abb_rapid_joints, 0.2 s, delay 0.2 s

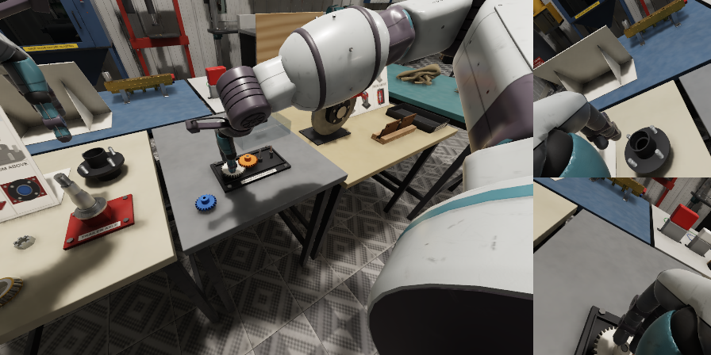R joints -12 116 44 135 58 -73 98, 633 -292 90, 3 3 -100, 92 -40 1, 35, tips 22 30 153, 30 85 155, 5 86 154. L joints 127 27 -68 100 59 -98 65, 798 -4 261, 0 0 -100, -100 0 0, 119, tips 22 14 152, 30 -130 154, 6 -130 154. Torso joints 289. Base. Camera 235 -58 443, 52 -51 -68, -70 -72 0
T_ROB_R: MoveAbsJ [-12.1,115.6,44.1,135.0,58.1,-72.9,98.3], vmax, fine, tool0;
T_ROB_R: g_MoveTo 35.4;
T_ROB_R: Set_thumb [21.9,30.0,153.2];
T_ROB_R: Set_index [30.4,85.3,154.9];
T_ROB_R: Set_middle [5.4,86.2,154.2];
T_ROB_L: MoveAbsJ [126.7,27.2,-68.2,100.4,59.4,-98.4,64.7], vmax, fine, tool0;
T_ROB_L: g_MoveTo 119.0;
T_ROB_L: Set_thumb [21.5,13.6,151.9];
T_ROB_L: Set_index [29.9,-129.6,153.6];
T_ROB_L: Set_middle [5.8,-130.2,154.5];
Set_torso [288.9];
Set_base [0.0,0.0,0.0];

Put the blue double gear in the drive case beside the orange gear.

T_ROB_R: MoveAbsJ [-16.7,131.8,49.3,136.9,64.4,-81.2,120.2], vmax, fine, tool0;
T_ROB_R: g_MoveTo 35.3;
T_ROB_R: Set_thumb [21.7,30.5,153.2];
T_ROB_R: Set_index [30.4,85.4,154.9];
T_ROB_R: Set_middle [5.5,86.6,154.0];
T_ROB_L: MoveAbsJ [126.7,27.2,-68.2,100.4,59.3,-98.3,64.7], vmax, fine, tool0;
Set_torso [289.8];
Set_base [0.1,0.0,0.0];
